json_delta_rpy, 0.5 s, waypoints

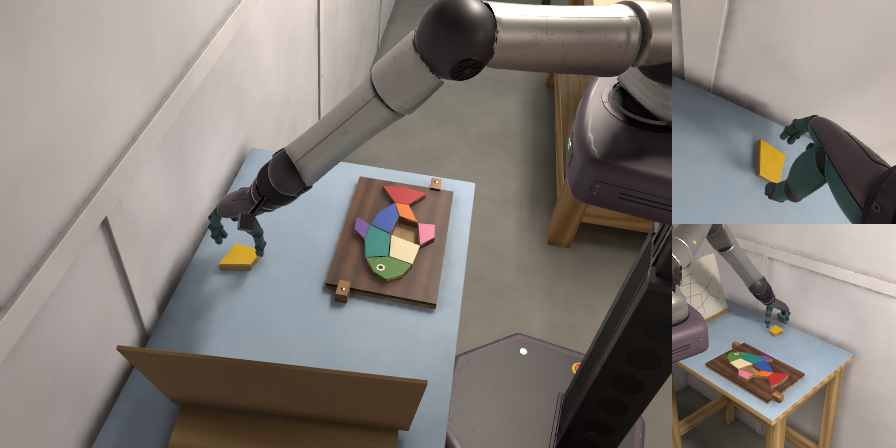R 666 247 54, 0 0 -100, 100 -7 0, 69, tips 15 4 124, 24 88 126, 6 89 126, -10 40 66, -21 39 59. Base. Camera 204 923 909, 26 -66 -71, -92 -38 1

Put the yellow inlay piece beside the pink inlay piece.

{"arm": {"position": {"x": 0.5, "y": 0.2, "z": -13.3}, "rotation": {"roll": 0.1, "pitch": -0.2, "yaw": 0.0}, "thumb": {"thumb_x": 0.1, "thumb_y": 0.1, "thumb_z": 0.0}, "index": {"index_x": 0.0, "index_y": 0.2, "index_z": 0.0}, "middle": {"middle_x": 0.0, "middle_y": 0.2, "middle_z": 0.0}, "ring": {"ring_x": -0.1, "ring_y": 0.1, "ring_z": 0.0}, "little": {"little_x": 0.1, "little_y": -0.3, "little_z": 0.2}}, "base": {"forward": -0.1, "left": -0.1, "turn_left": 0.0}}
